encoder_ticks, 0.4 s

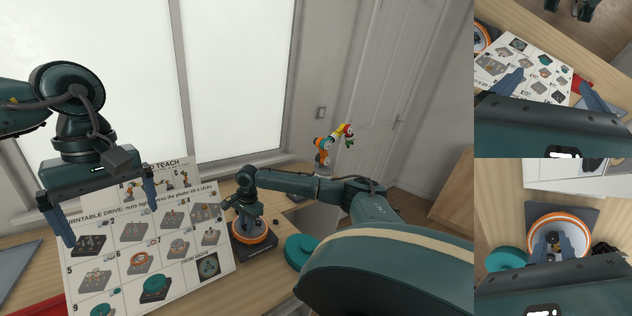R joints 49 70 -55 99 77 -88 111, 428 -407 92, 0 0 -100, 100 7 0, 24. L joints 110 2 -82 78 -71 102 -100, 412 -65 356, 0 0 -100, 0 100 0, 110. Torso joints 391. Base. Camera 98 -62 574, 68 -62 -40, -67 -74 0
2605,2849,1423,3174,2921,1050,3311,24,3304,2070,1110,2938,1236,3205,906,110,391,0,0,2048

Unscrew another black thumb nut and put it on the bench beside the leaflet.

2612,2851,1414,3176,2925,1053,2755,19,3304,2070,1110,2939,1236,3205,907,110,391,0,0,2048
